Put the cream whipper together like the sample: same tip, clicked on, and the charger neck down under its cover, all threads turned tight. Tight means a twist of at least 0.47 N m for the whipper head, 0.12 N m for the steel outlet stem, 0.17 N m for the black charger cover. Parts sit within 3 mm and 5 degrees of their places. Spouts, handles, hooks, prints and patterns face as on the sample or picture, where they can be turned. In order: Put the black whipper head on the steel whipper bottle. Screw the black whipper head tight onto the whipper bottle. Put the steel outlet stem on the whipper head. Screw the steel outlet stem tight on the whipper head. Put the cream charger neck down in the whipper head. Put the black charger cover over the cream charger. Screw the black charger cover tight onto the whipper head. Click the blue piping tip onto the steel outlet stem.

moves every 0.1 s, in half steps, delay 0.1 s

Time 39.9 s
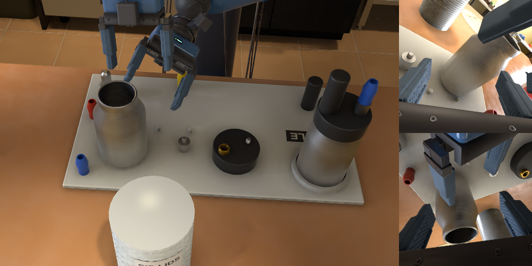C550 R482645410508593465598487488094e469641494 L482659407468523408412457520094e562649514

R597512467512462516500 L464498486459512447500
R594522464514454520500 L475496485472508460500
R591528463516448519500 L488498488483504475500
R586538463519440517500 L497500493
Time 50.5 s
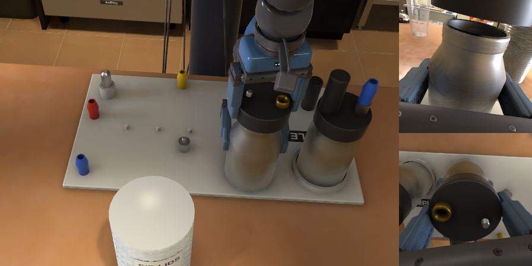C550 R531640381500600500402500481090e500588454 L531660378496508400400500504091e567649509

R499514498
R500512500
R500510500500508500500
R500508500500548500500
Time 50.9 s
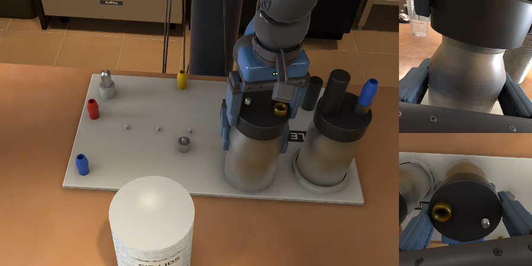C550 R531643381500600500402500481090e500588454 L531660378496508400400500504091e567649509

R500510500500588500500
R500510500500606500500
R500510500500610500500
R500510500500612500500
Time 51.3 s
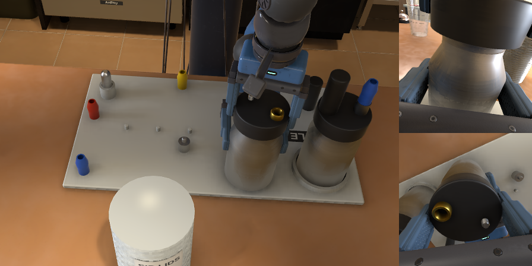C550 R531643381500600500406500535090e500588454 L531660378496508400400500504091e567648509

R500510500500612500500
R498510501500612500500
R498510501500612500500
R498510501500612500500
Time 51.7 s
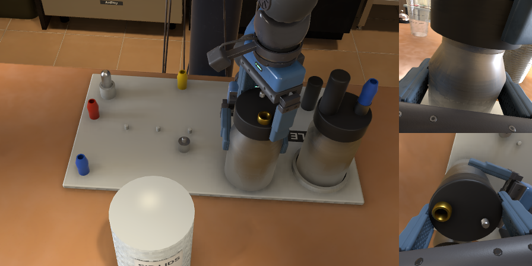C550 R531643381500600500463500593090e500588454 L531660378496508400400500504091e567649509

R498510501500612500500
R498510501500612500500
R499510503500610500500
R501510502500610500500
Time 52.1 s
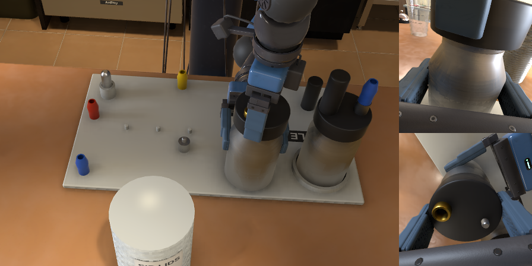C550 R531643381500600500545500589090e500588454 L531660378496508400400500504091e567649509

R501510502502612499500
R501510502502612499500
R501510502502612499500
R501510502502612499500
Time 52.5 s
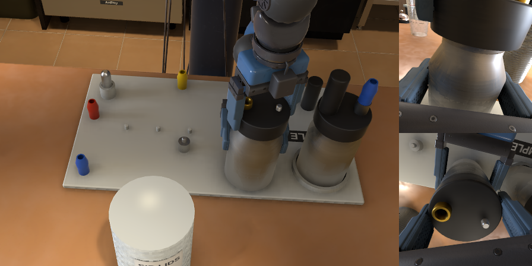C550 R531644381500600500596500527090e500588455 L531660378496508400400500504091e567649509

R501510502502610499500
R501508502501612497500
R501508502501612497500
R503508501501612497500
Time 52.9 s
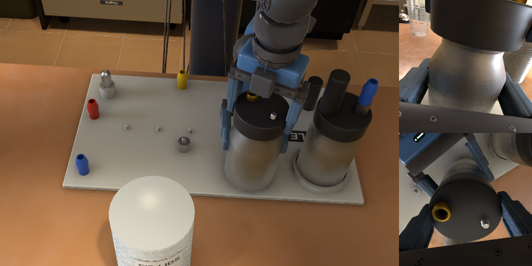C550 R531644381500600500584500446090e500588455 L531660378496508400400500504091e567649509

R503508501499610498500
R503506501499610498500
R502506499499612498500
R502506499500612500500
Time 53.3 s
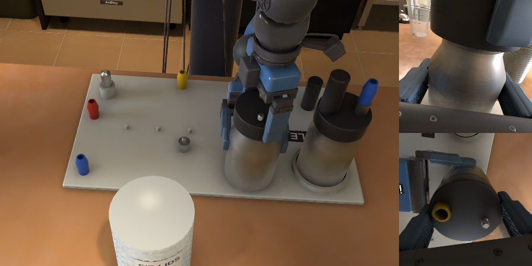C550 R531644381500600500516500401090e500588455 L531660378496508400400500504091e567649509

R502506499500610500500
R502504499500610500500
R502504499500604500500
R502504499500566500500
